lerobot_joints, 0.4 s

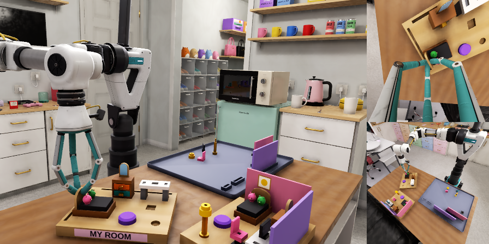R joints 98 79 -96 101 89 -84 42, 537 -535 78, 4 1 -100, 94 -35 3, 2, tips 0 -6 199, 10 6 200, -5 1 199. Torso joints 269. Base. Camera 1124 -841 374, -64 74 -20, 75 66 3
{"j1.pos": 98.1, "j2.pos": 78.9, "j3.pos": -95.8, "j4.pos": 100.9, "j5.pos": 89.0, "j6.pos": -83.8, "j7.pos": 42.2, "grip.pos": 1, "thumb_x.pos": 0.0, "thumb_y.pos": -6.1, "thumb_z.pos": 199.1, "index_x.pos": 9.7, "index_y.pos": 6.1, "index_z.pos": 199.7, "middle_x.pos": -4.8, "middle_y.pos": 1.5, "middle_z.pos": 199.3, "t1.pos": 269.5, "forward.pos": 0.0, "left.pos": 0.0, "turn_left.pos": 0.0}

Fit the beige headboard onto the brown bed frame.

{"j1.pos": 98.1, "j2.pos": 78.9, "j3.pos": -95.8, "j4.pos": 100.8, "j5.pos": 89.0, "j6.pos": -83.8, "j7.pos": 42.2, "grip.pos": 7, "thumb_x.pos": 0.0, "thumb_y.pos": -11.3, "thumb_z.pos": 199.1, "index_x.pos": 13.5, "index_y.pos": 8.4, "index_z.pos": 199.1, "middle_x.pos": -8.3, "middle_y.pos": 4.6, "middle_z.pos": 199.4, "t1.pos": 269.5, "forward.pos": 0.0, "left.pos": -0.2, "turn_left.pos": 0.0}
